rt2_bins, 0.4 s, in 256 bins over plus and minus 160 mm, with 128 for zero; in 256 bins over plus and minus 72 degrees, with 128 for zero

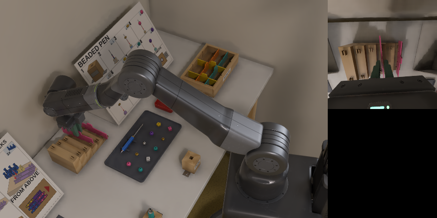R 728 -97 840, 0 0 -100, -25 -97 0, 11. Base. Camera 143 755 2069, 18 -62 -76, -98 -21 -6

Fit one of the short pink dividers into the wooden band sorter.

0 128 128 127 128 128 128 255 128 128 128
